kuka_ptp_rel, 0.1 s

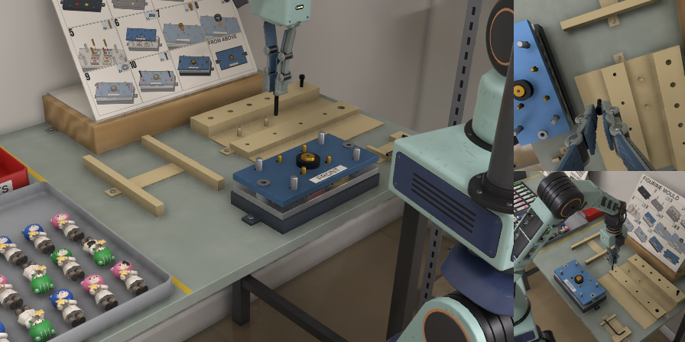R joints 14 34 37 107 -27 47 -65, 486 127 953, 1 0 -100, 97 22 1, 10. Torso joints 386. Base. Camera -579 741 1436, 77 -42 -48, -47 -88 2

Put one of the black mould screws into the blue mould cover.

PTP_REL {A1 0.57, A2 -1.52, A3 2.83, A4 3.22, A5 -0.49, A6 -1.14, A7 -4.66}
GRIP(0.0)
